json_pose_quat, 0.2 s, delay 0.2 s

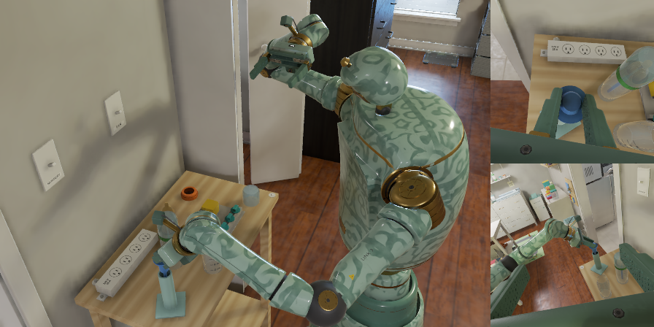R 353 -109 524, 65 70 -29, 72 -69 -8, 110. L 669 165 205, 52 -45 -72, -66 -75 -1, 26. Base. Camera 534 994 1066, -8 -80 -59, -99 11 -3
{"right": {"position": [0.353, -0.109, 0.524], "rotation": [0.261, -0.748, -0.294, -0.535], "gripper": 0.110}, "left": {"position": [0.669, 0.165, 0.205], "rotation": [0.128, 0.868, -0.331, 0.349], "gripper": 0.026}, "base": [0.000, 0.000, 0.000]}

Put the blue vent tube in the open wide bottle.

{"left": {"position": [0.666, 0.164, 0.289], "rotation": [0.132, 0.867, -0.329, 0.349], "gripper": 0.025}}
